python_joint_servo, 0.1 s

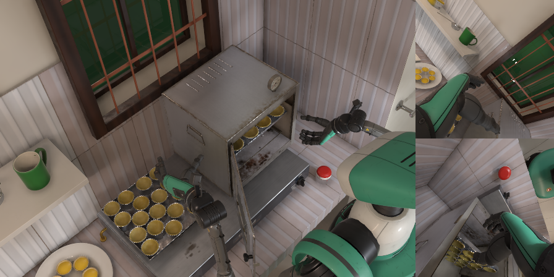R joints -17 48 11 126 -131 58 2, 471 -305 1122, 94 32 -10, -9 -4 -100, 65, tips 15 7 124, 21 86 125, 4 88 125, -12 88 122, -27 93 108. L joints 29 27 14 131 40 -84 95, 494 255 1428, 65 -74 -17, -73 -67 15, 96, tips 15 12 123, 21 -106 124, 4 -106 125, -13 -107 122, -28 -104 102. Torso joints 445. Camera -191 694 2464, 50 -40 -76, -69 -72 -8
right.servo_j([-0.289, 0.832, 0.184, 2.205, -2.284, 1.008, 0.034])
right.gripper.move(0.065)
right.move_thumb(0.015, 0.007, 0.124)
right.move_index(0.021, 0.086, 0.125)
right.move_middle(0.004, 0.088, 0.125)
right.move_ring(-0.012, 0.088, 0.122)
right.move_little(-0.027, 0.093, 0.108)
left.servo_j([0.512, 0.471, 0.247, 2.287, 0.692, -1.460, 1.655])
left.gripper.move(0.096)
left.move_thumb(0.015, 0.012, 0.123)
left.move_index(0.021, -0.106, 0.124)
left.move_middle(0.004, -0.106, 0.125)
left.move_ring(-0.013, -0.107, 0.122)
left.move_little(-0.028, -0.104, 0.102)
torso.move(0.445)

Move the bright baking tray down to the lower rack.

right.servo_j([-0.235, 0.829, 0.130, 2.179, -2.307, 1.008, 0.046])
right.gripper.move(0.043)
right.move_thumb(0.015, 0.020, 0.124)
right.move_index(0.021, 0.074, 0.125)
right.move_middle(0.004, 0.076, 0.125)
right.move_ring(-0.012, 0.076, 0.122)
right.move_little(-0.027, 0.079, 0.109)
